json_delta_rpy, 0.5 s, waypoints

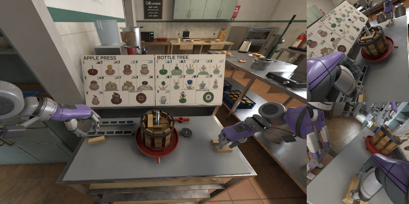R 311 -408 55, 0 0 -100, 17 99 0, 21, tips 15 22 125, 16 72 126, 6 44 74, -10 40 66. L 417 167 198, 0 0 -100, -57 82 0, 22, tips 15 -28 125, 24 -65 125, 7 -66 125, -10 -40 66. Base. Head -12 38. Camera 136 -18 518, 77 -16 -61, -21 -98 0

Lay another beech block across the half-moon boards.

{"right": {"position": {"x": 0.4, "y": 1.7, "z": -19.0}, "rotation": {"roll": 0.5, "pitch": -0.1, "yaw": 0.0}, "grip": 0.63, "thumb": {"thumb_x": -0.1, "thumb_y": -27.5, "thumb_z": 0.2}, "index": {"index_x": -0.1, "index_y": 26.0, "index_z": 0.0}, "middle": {"middle_x": 0.1, "middle_y": -0.6, "middle_z": -0.1}, "ring": {"ring_x": 0.0, "ring_y": 0.0, "ring_z": -0.6}}, "left": {"position": {"x": 0.1, "y": 0.0, "z": 0.2}, "thumb": {"thumb_x": 0.2, "thumb_y": 0.2, "thumb_z": -0.8}, "index": {"index_x": -0.1, "index_y": 0.4, "index_z": 0.0}, "middle": {"middle_x": 0.0, "middle_y": -0.1, "middle_z": 0.0}, "ring": {"ring_x": 0.0, "ring_y": -0.2, "ring_z": -0.3}}, "base": {"forward": -0.1, "left": -0.1, "turn_left": 0.0}, "head": {"pan": 0.1, "tilt": 0.1}}
